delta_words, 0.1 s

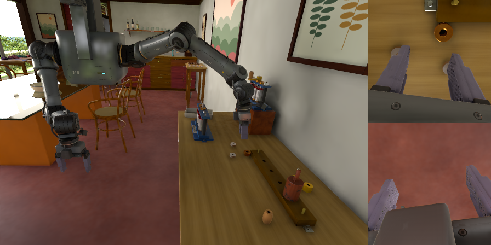R -446 519 662, 0 100 0, -100 0 -3, 94. L 300 401 807, 15 99 -2, -14 0 -99, 52. Base. Camera 1303, 1 40 92, 100 -4 0

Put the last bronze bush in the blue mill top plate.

R right 0 L right 19 down 26 near 23 ccw 9 tipright 1 B500500500
